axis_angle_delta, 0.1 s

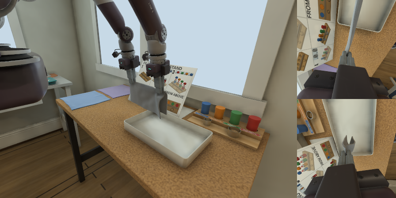R 536 -145 198, 16 0 -99, -99 0 -16, 5. L 540 47 201, 17 2 -99, -99 0 -17, 5. Base. Camera 73 -529 393, 67 65 -37, 70 -71 2

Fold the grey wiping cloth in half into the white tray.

right position: 1.2 -3.8 0.0; rotation: -0.52 -0.84 -0.12 0.6; gripper: 0.4
left position: 1.1 -3.9 0.0; rotation: -0.23 -0.97 -0.01 1.0; gripper: 0.4
base: 0.0 0.0 0.0
